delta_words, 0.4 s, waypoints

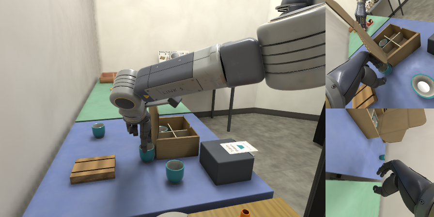R -74 259 982, -61 79 13, -25 -3 -97, 36, tips 15 21 124, 24 72 125, 6 72 125, -10 40 66, -21 40 60. L -56 292 536, 3 100 8, 3 8 -100, 36, tips 15 -21 124, 24 -72 125, 7 -73 125, -10 -41 66, -22 -39 60. Base. Camera 374, 0 32 95, 100 1 0

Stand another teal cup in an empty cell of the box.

R right 0 tipaway 0 open 1t500500500i500500501m500500500r500500500l500500500 L right 2 down 2 away 6 tipaway 0 close 1t500500500i500500500m500500500r500500500l501499500 B500500500
